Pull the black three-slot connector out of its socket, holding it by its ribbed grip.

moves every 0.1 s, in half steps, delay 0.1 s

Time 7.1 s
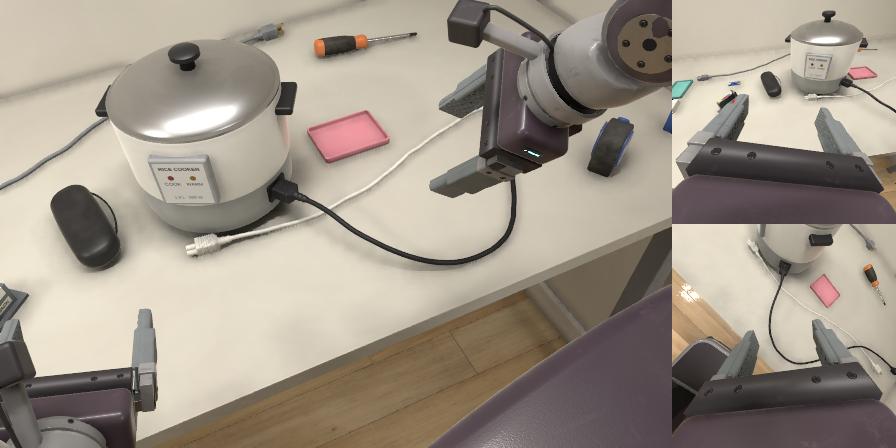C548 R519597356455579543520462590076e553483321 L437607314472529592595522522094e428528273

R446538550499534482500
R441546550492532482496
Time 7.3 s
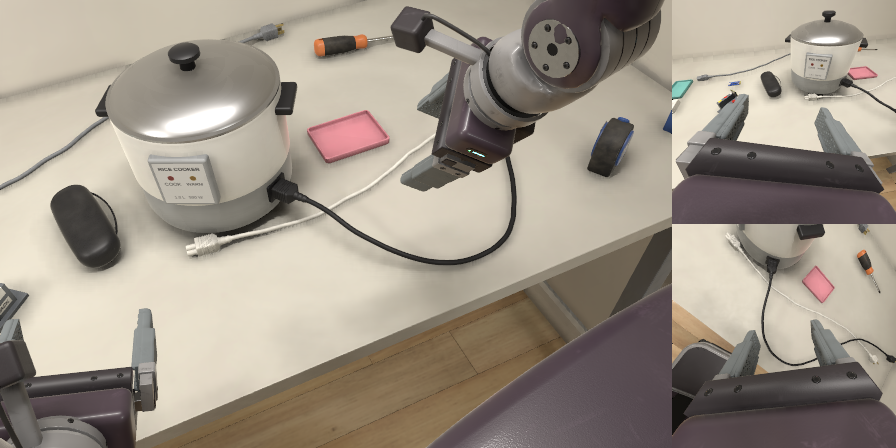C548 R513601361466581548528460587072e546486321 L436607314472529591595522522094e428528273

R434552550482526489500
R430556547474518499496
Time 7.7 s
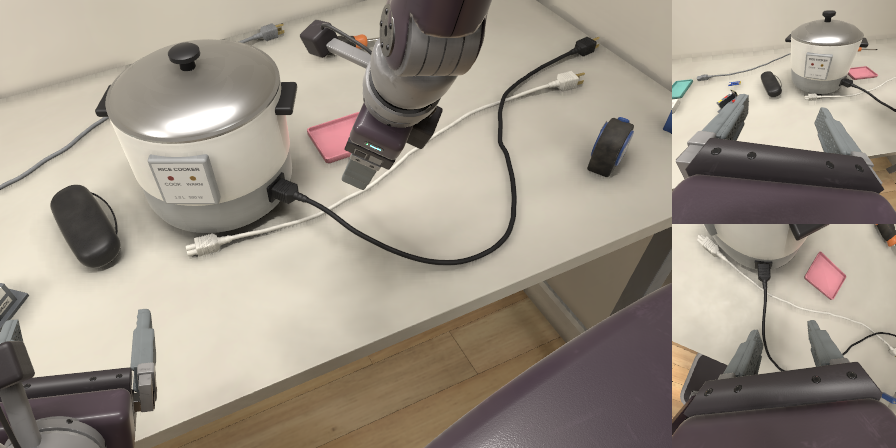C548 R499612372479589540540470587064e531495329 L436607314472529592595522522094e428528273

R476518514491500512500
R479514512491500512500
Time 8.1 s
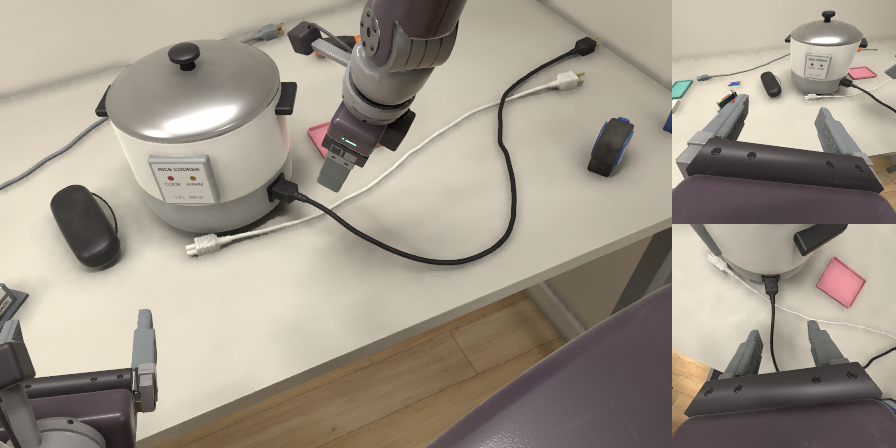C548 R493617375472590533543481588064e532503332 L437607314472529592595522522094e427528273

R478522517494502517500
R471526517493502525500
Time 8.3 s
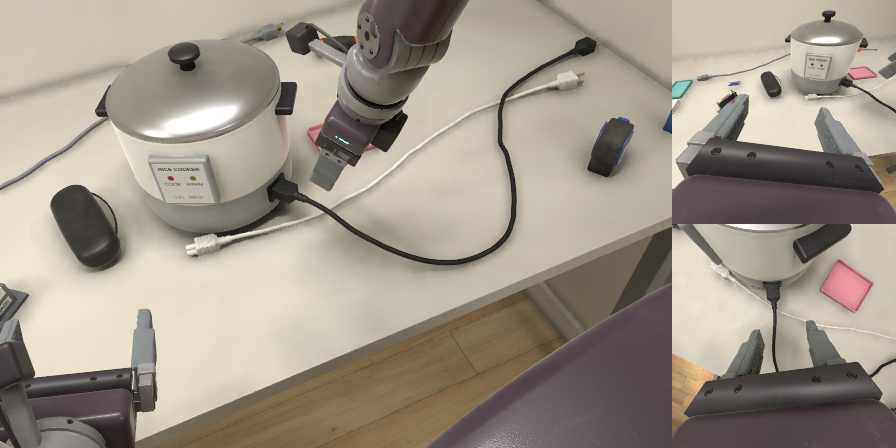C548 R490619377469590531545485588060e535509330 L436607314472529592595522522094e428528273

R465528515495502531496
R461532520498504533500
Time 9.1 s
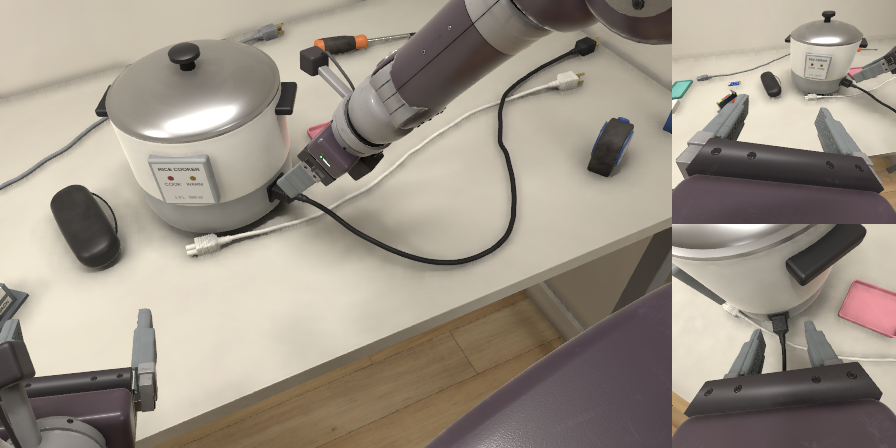C548 R479629384445577533552500585056e543536326 L437607314472529592595522522094e427528273

hold
hold
hold
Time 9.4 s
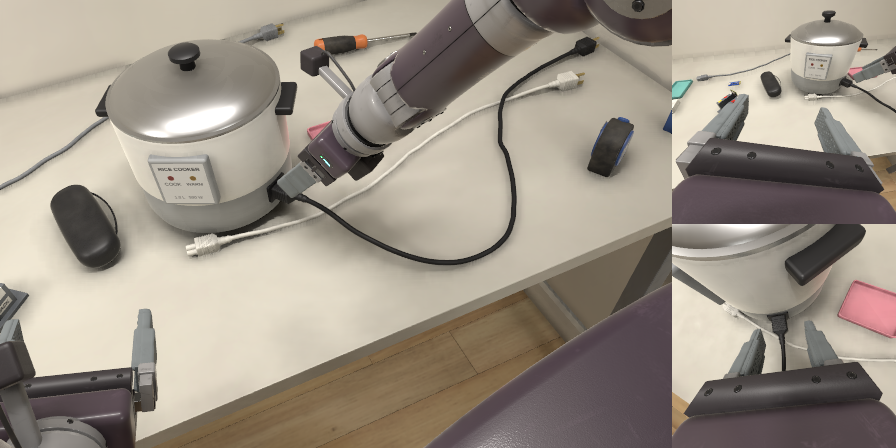C548 R479629384445577534552500585056e543537326 L436607314472529592595522522094e428528273

R503498498
R503496498
hold
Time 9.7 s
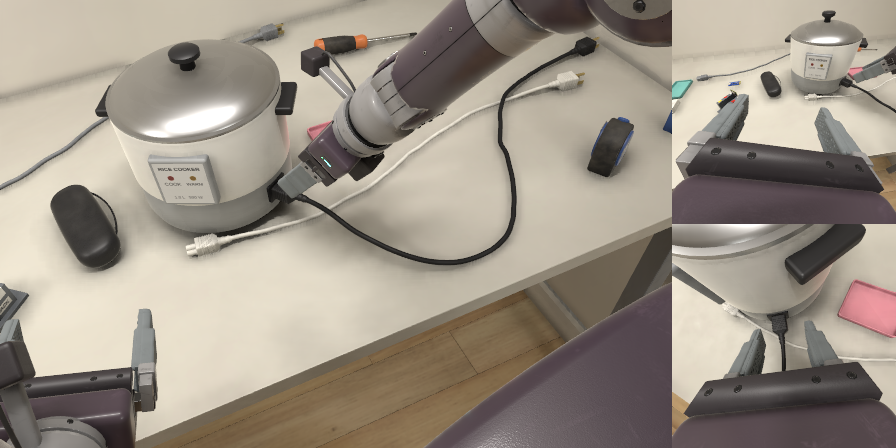C548 R480629383445577534552500585056e543537326 L436607314472529592595522522094e427528273

hold
hold
R494518497
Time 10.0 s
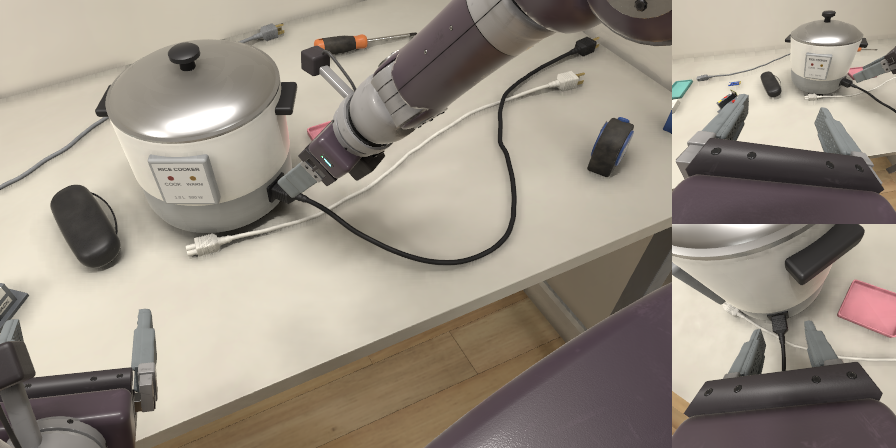C548 R480629384445576534552500585056e543536326 L436607314472529592595522522094e427528273

R485536497e481528511
R479542500502498499500
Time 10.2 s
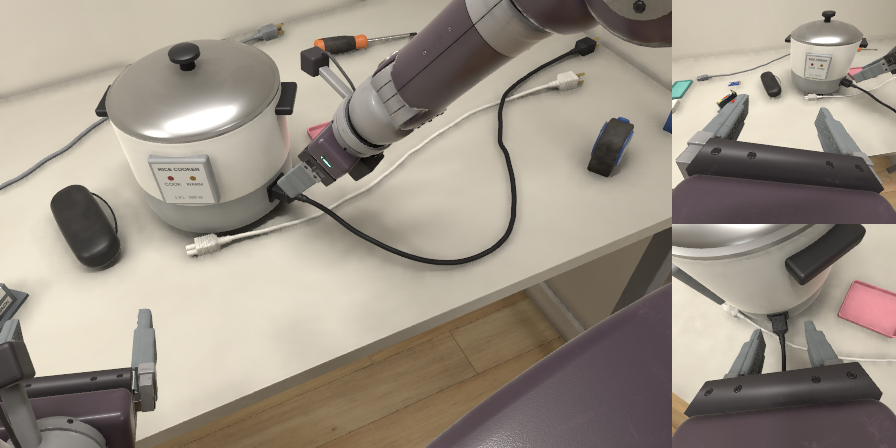C548 R479630384445576534552500585056e543538326 L437607314472529592595522522094e427528273

R479536503
R484526505
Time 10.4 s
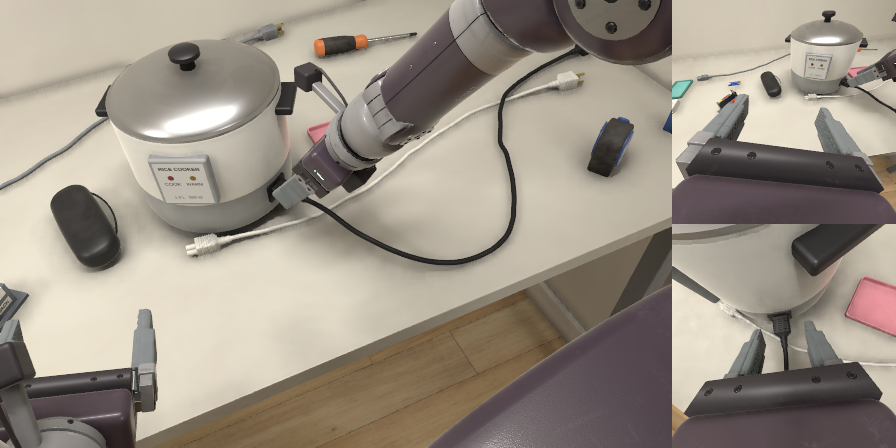C548 R477635384445577533552500585056e540541328 L436607314472529592595522522094e428528273

R490518503
R497508502
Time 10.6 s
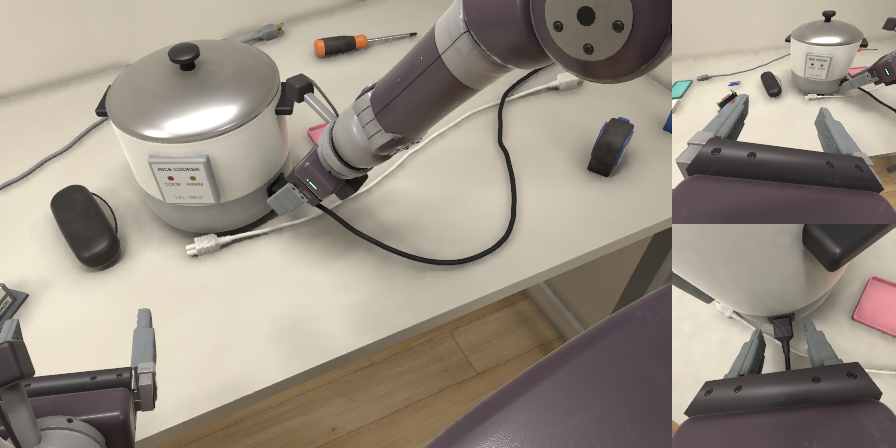C548 R474639384445577533552499586056e538544329 L436607314472529592595522522094e428528273

hold
hold
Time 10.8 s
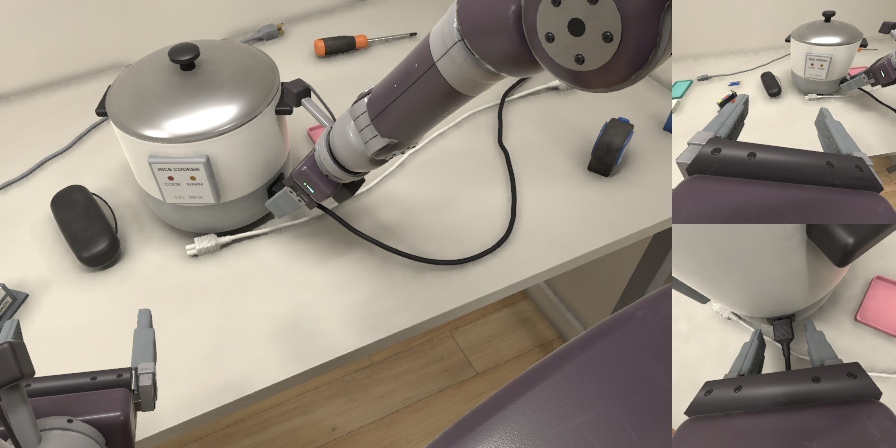C548 R474640385445577534552499586056e538546329 L436607314472529592595522522094e428528273

R502498499500500500460
R500498500500500500460
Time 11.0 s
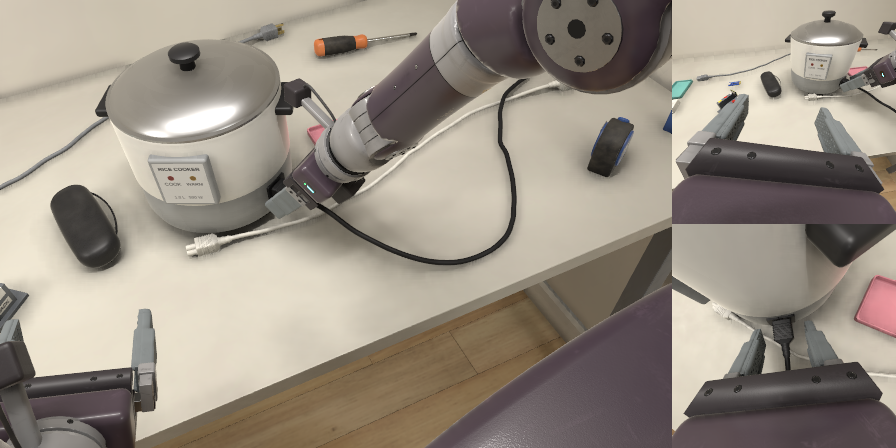C548 R474640385445577534552499586056e538546329 L436607314472529592595522522094e428528273

R502498499500500500460
R502498499500500500475
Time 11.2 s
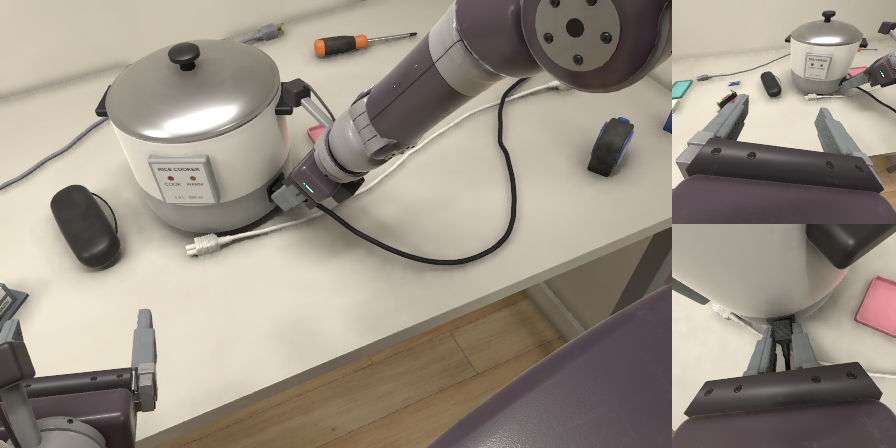C548 R474640385445577534552499586025e538546329 L436607314472529592595522522094e428528273

hold
hold
R507498496
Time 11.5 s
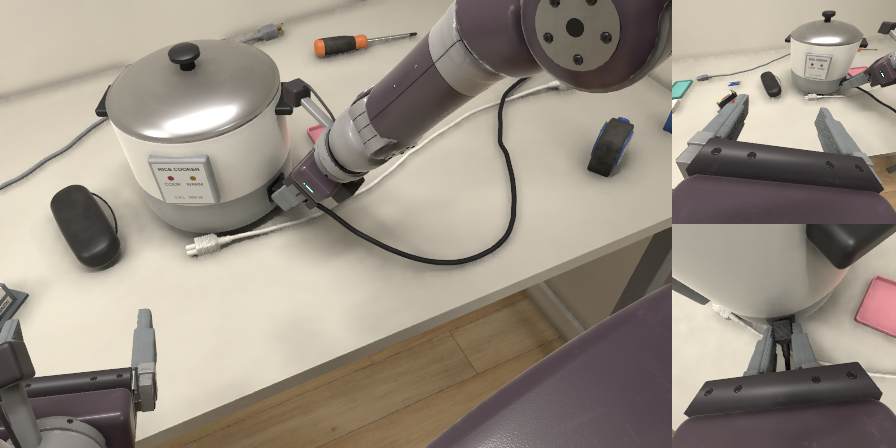C548 R474640385445577534552499586025e538546329 L436607314472529592595522522094e428528273

R514498492
R521498488e510494494
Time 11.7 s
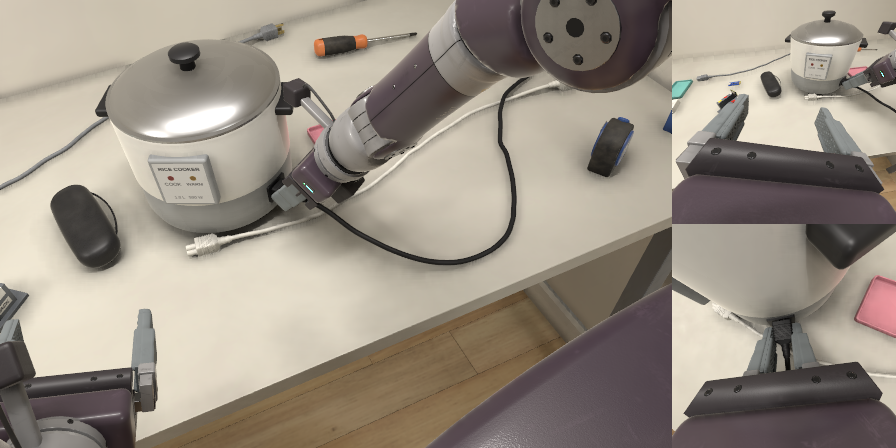C548 R474640385445577534552499586025e538546329 L436607314472529592595522522094e428528273

R528498484e511492496
R535498477
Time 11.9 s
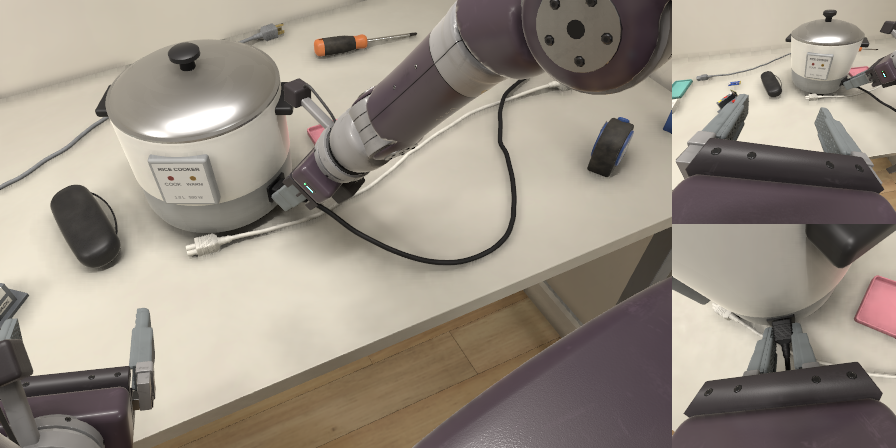C548 R474640385445576534552499586025e539546329 L436607314472529592595522522094e427528273

R539498475
R535498480
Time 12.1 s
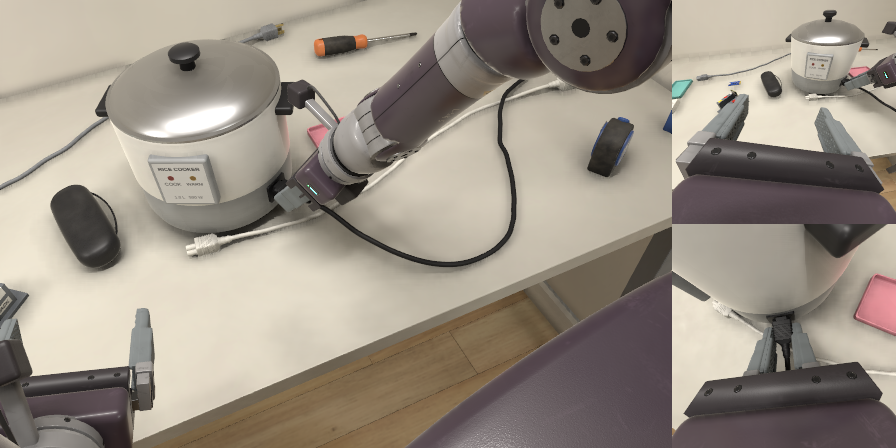C548 R476640384445576534552499586025e540546327 L436607314472529592595522522094e427528273

R518498492
R507502496
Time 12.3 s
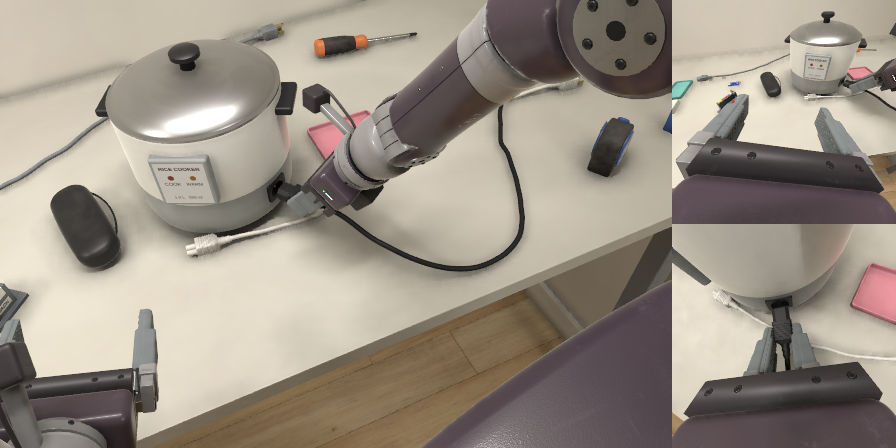C548 R480639381445576534552499586025e542545326 L437606313472529592595522522094e427528273

hold
R502498499
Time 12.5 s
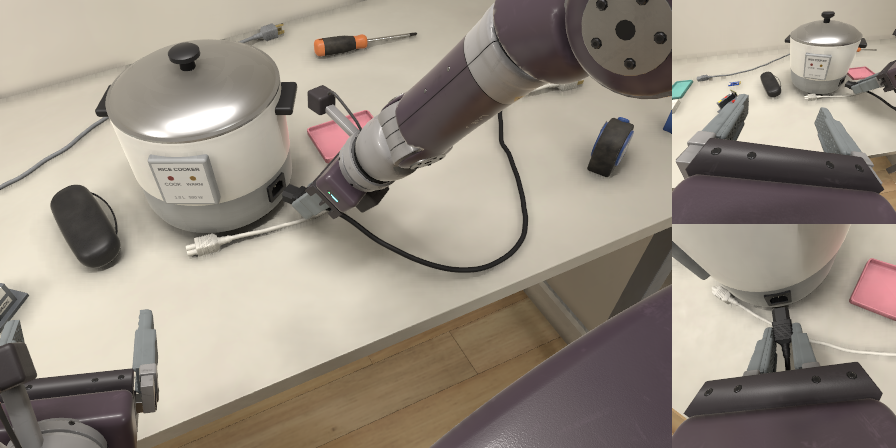C548 R481640381445577534552499586025e543544326 L437607314472529592595522522094e427528273

hold
hold
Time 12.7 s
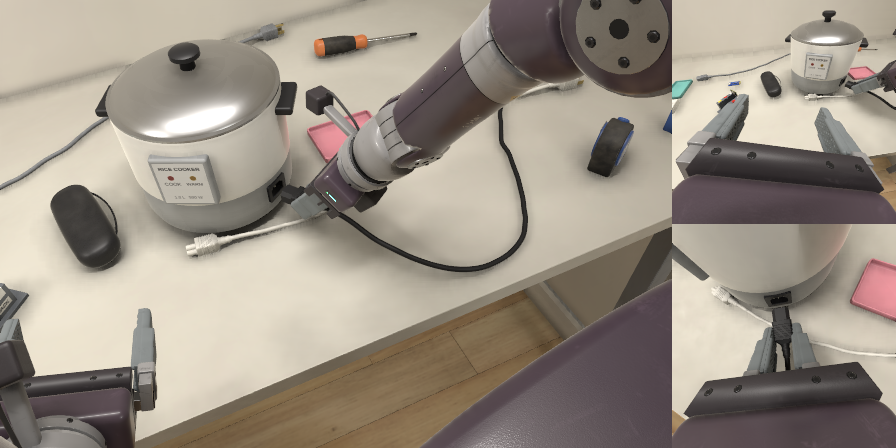C548 R480640381445577533552499586025e543544326 L436607314472529592595522522094e427528273

hold
R497504483500492500500
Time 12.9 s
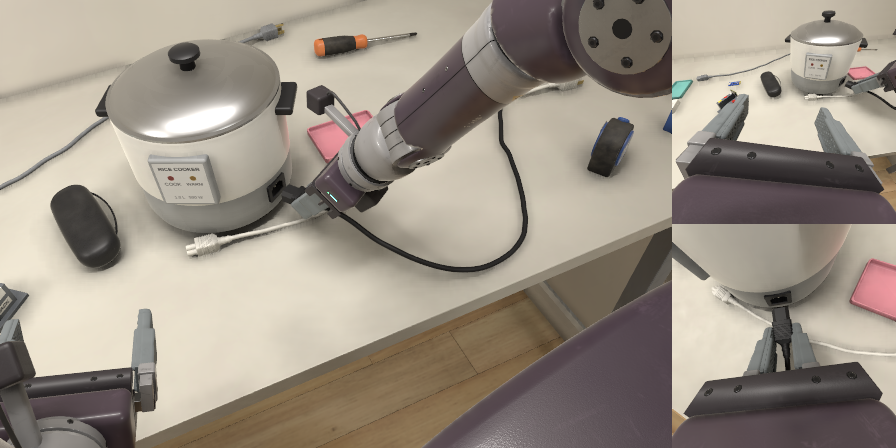C548 R481640381445577534552499586025e543544326 L437607314472529592595522522094e427528273

R492512466500486500500
R487520454500480500500
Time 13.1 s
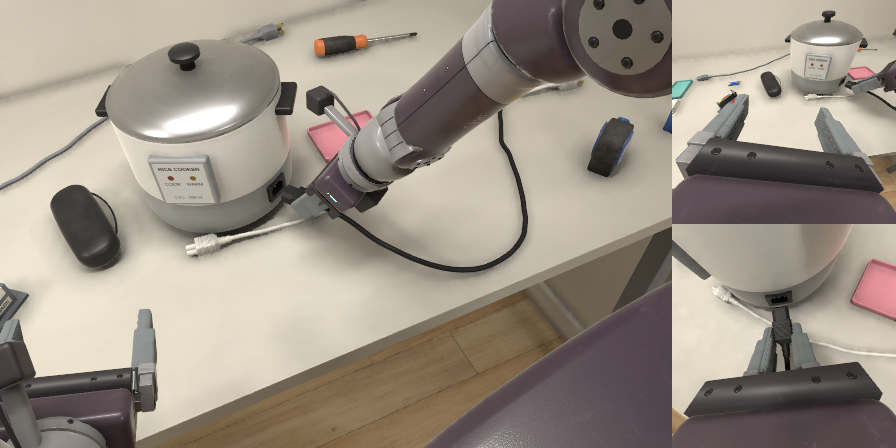C548 R480640379445577532550499587025e543544326 L436607314472529592595522522094e427528273

R488524451500480500500e479498512 Le499500498
R490526459498480501500e476500518
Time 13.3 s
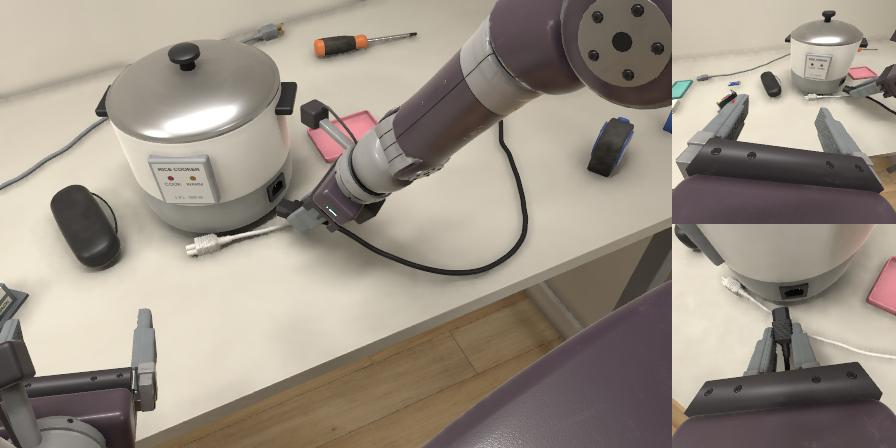C548 R479642375443577529544499590025e542546324 L436607314472529592595522522094e427528273

R494526473500484500500e482508517
R498524485500488500500e487512514
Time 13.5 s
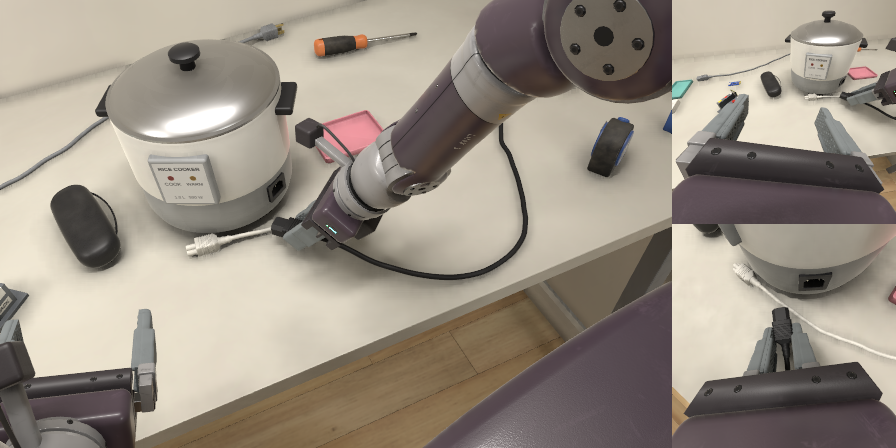C548 R477645370441577524538499593025e540545326 L436607314472529592595522522094e427528273

R502518492500492500500e493510511
Re499510505
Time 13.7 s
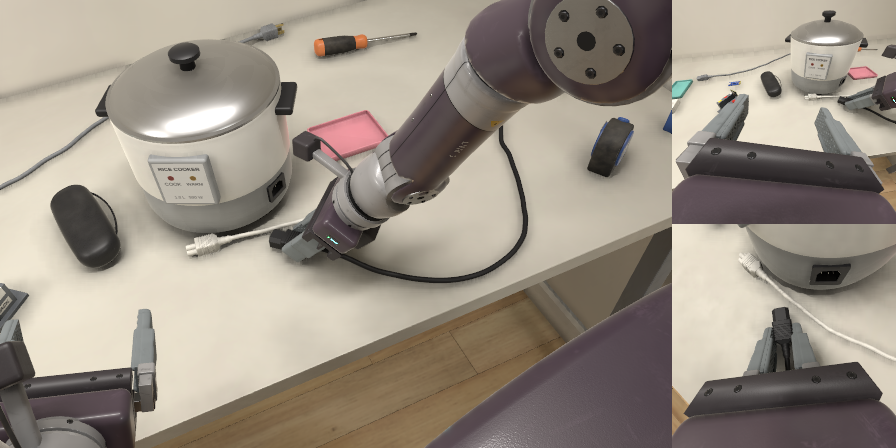C548 R476648369440577522533499594025e538547327 L436607314472529592595522522094e428528273

R504506495500498500500
hold
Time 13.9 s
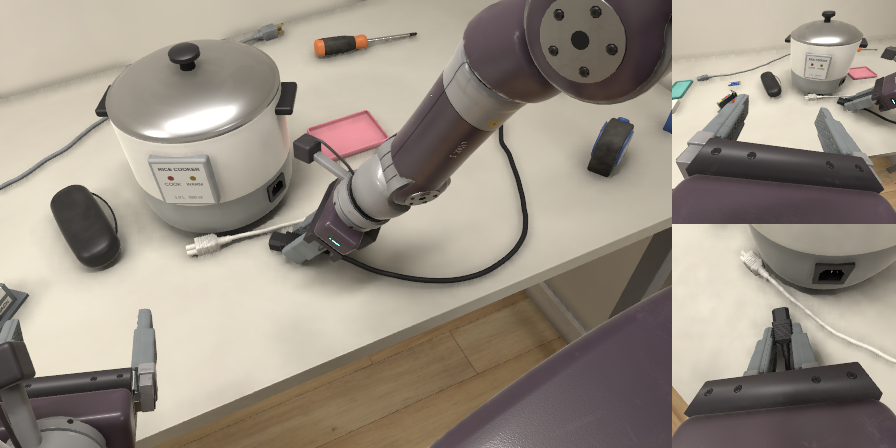C548 R476648369439576520531500595025e538547328 L436607314472529592595522522094e428528273

hold
R502506496499500498522
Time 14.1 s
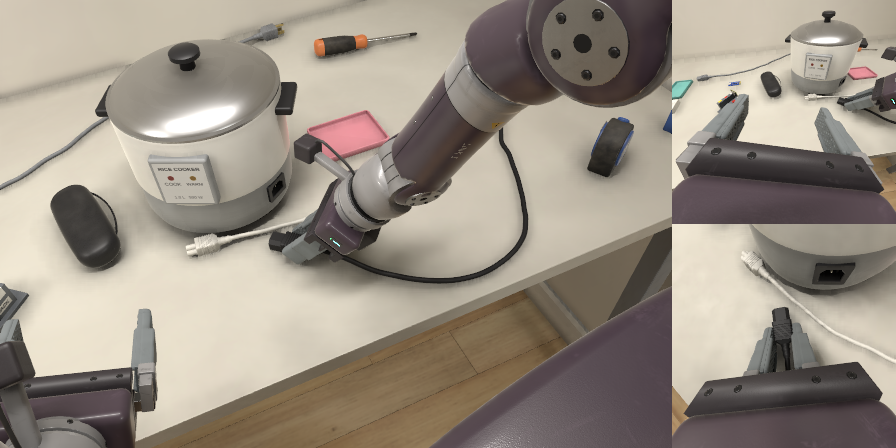C548 R476648369439576520531500595025e539547328 L436607314472529592595522522094e428528273

hold
R503508494
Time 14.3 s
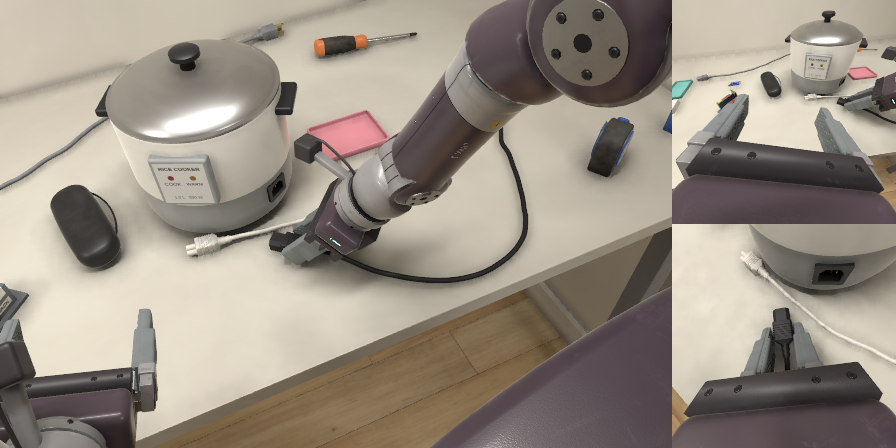C548 R477648369439576521531500595044e538547328 L437607314472529592595522522094e428528273

hold
R503504494499500498510
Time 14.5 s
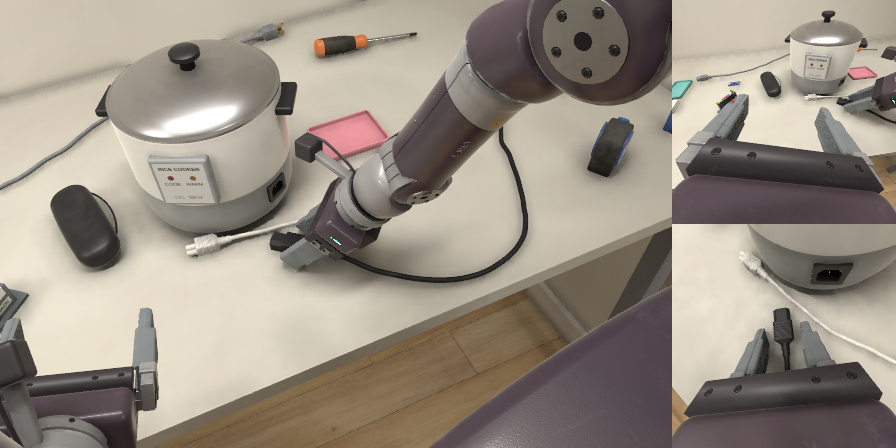C548 R477648369439576520531500595046e539547328 L437607314472529592595522522094e428528273

R507488492
R513466490499500498515
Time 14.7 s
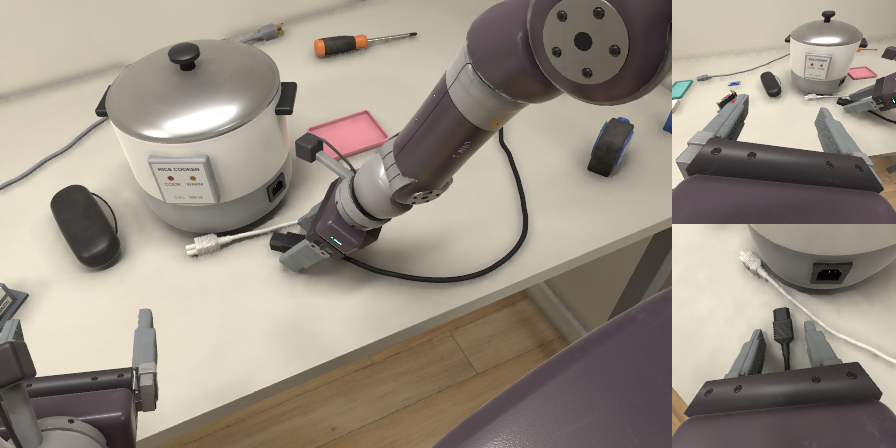C548 R477648369439576520531500595056e539547328 L437607314472529592595522522094e428528273

R521438492
R529424490500500500515
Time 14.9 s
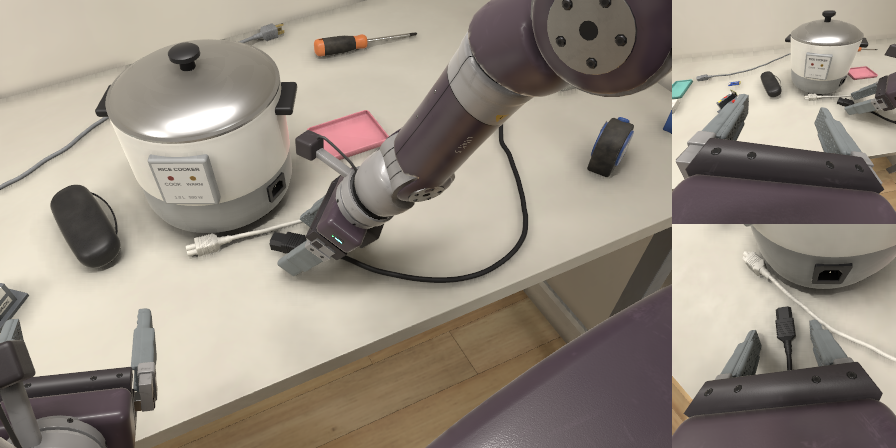C548 R478646368439577520531500595071e539544327 L436607314472529592595522522094e428528273

R533422490
R533426490500498500509
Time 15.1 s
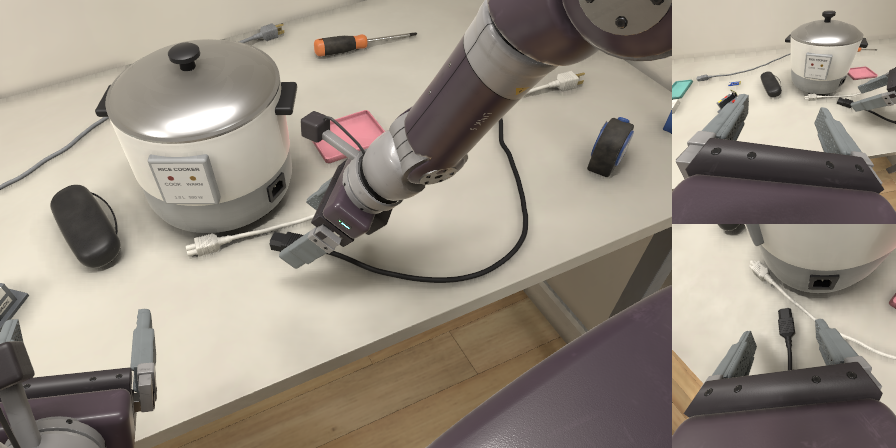C548 R480638367439577520531500595086e542537326 L436607314472529592595522522094e428528273

R532436491
R526450492
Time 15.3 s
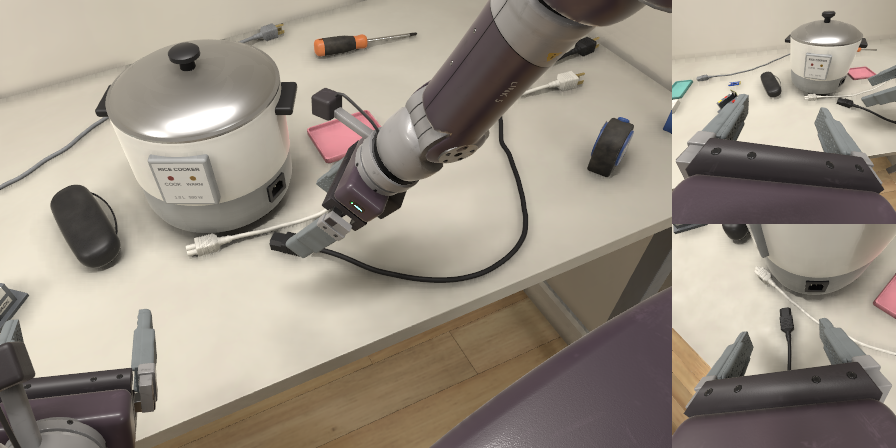C548 R484630366439577520531499595094e545529324 L437607314472529592595522522094e428528273

R516472495
hold
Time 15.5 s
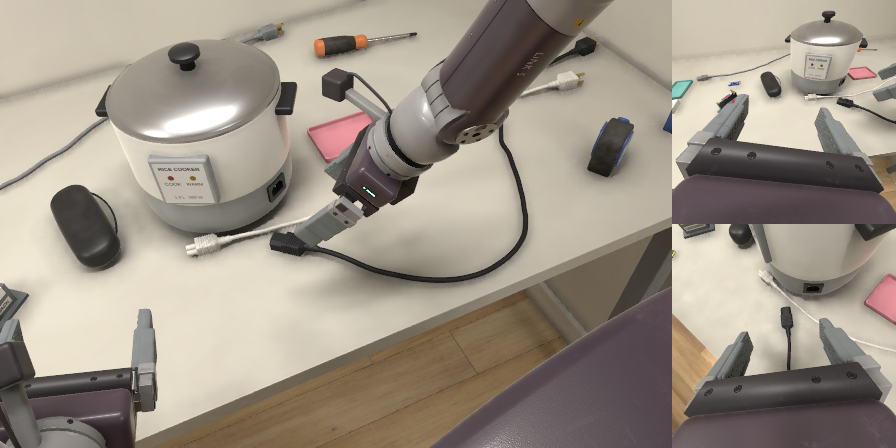C548 R487625365439576520531499595094e547523323 L436607314472529592595522522094e428528273

hold
hold
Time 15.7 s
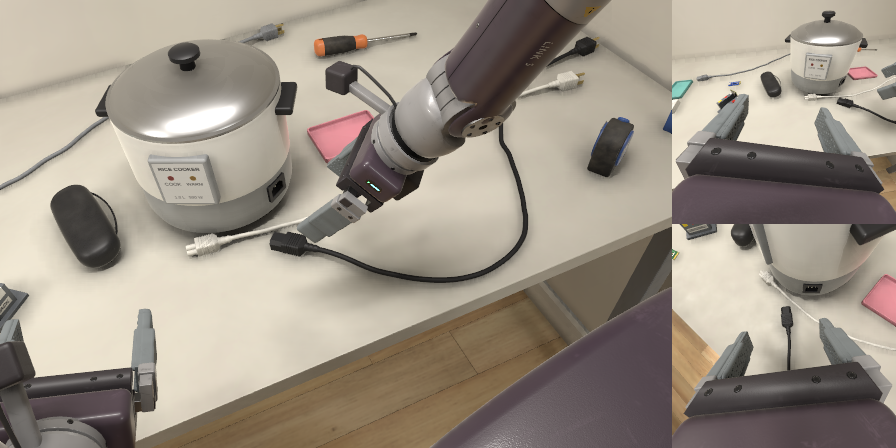C548 R487624365439577520531500595094e547522323 L436607314472529592595522522094e428528273

hold
hold
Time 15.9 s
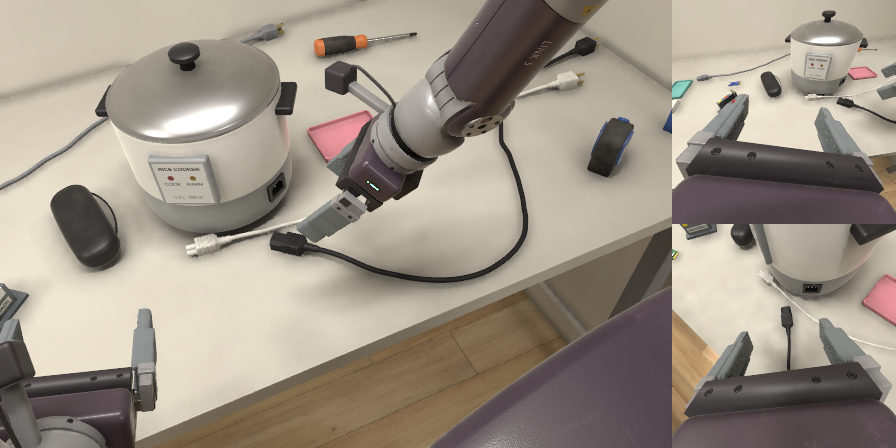C548 R487624365439577520531500595094e547522323 L436607314472529592595522522094e428528273

hold
hold
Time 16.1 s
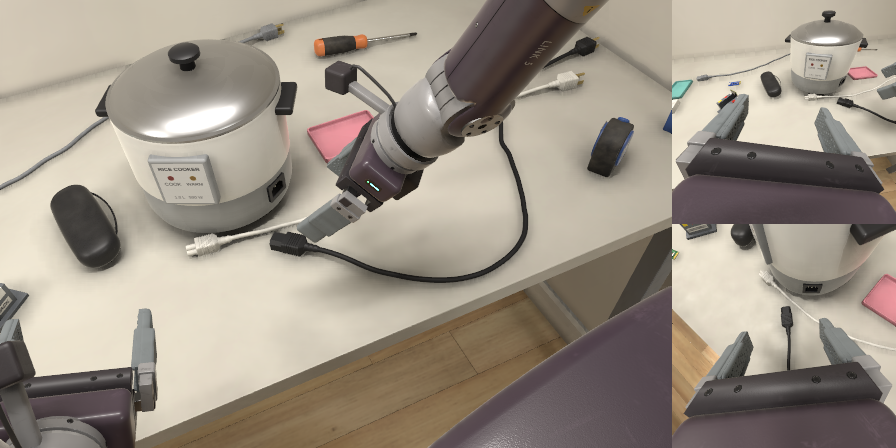C548 R487624365439577520531500595094e547522323 L436607314472529592595522522094e428528273

hold
hold
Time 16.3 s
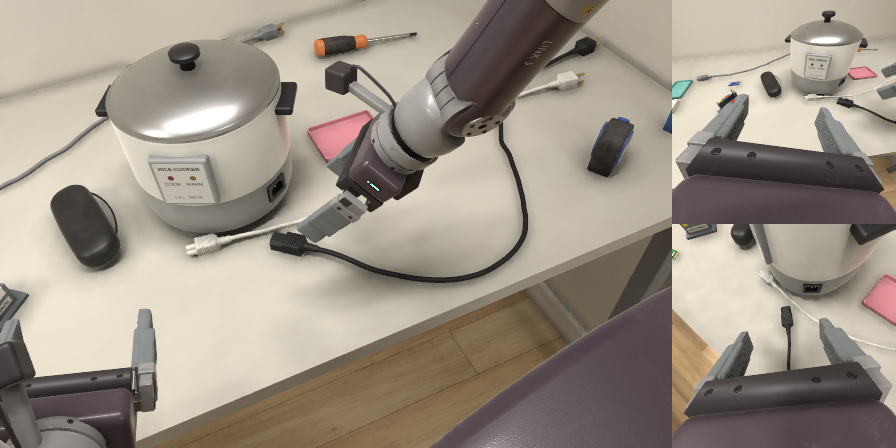C548 R487624365439577520531500595094e547522323 L436607314472529592595522522094e428528273

hold
hold
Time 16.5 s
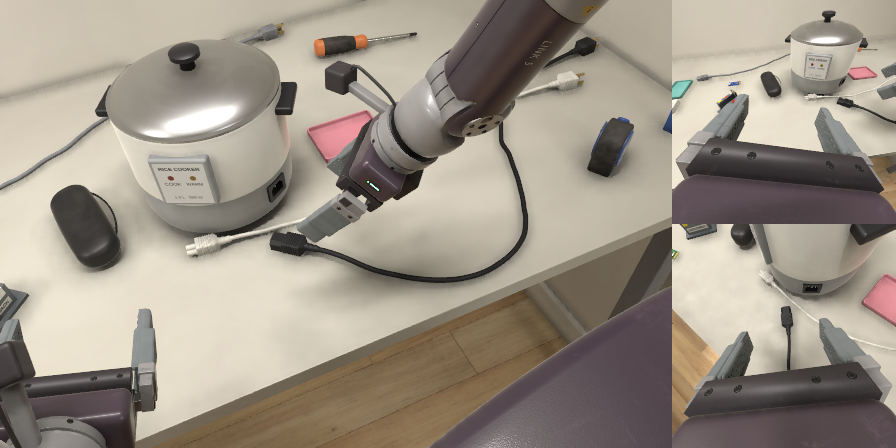C548 R487624365439577520531500595094e547522323 L436607314472529592595522522094e428528273

done
